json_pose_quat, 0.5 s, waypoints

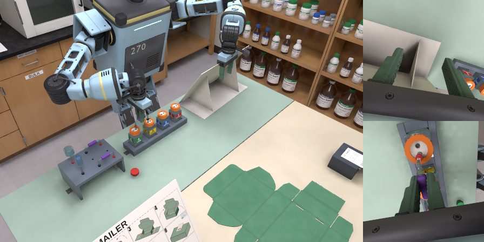R 381 -279 160, -1 0 -100, -100 0 1, 12. L 503 160 262, 0 0 -100, 12 -99 0, 62. Base. Camera 1244 -887 1044, -53 54 -65, 70 71 2
{"right": {"position": [0.381, -0.279, 0.160], "rotation": [0.002, 0.707, -0.708, -0.002], "gripper": 0.012}, "left": {"position": [0.503, 0.160, 0.262], "rotation": [0.001, 0.998, 0.061, 0.002], "gripper": 0.062}, "base": [0.000, 0.000, 0.000]}

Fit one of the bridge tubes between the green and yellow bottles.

{"right": {"position": [0.382, -0.278, 0.143], "rotation": [0.001, 0.707, -0.708, -0.002], "gripper": 0.000}, "left": {"position": [0.503, 0.159, 0.262]}}
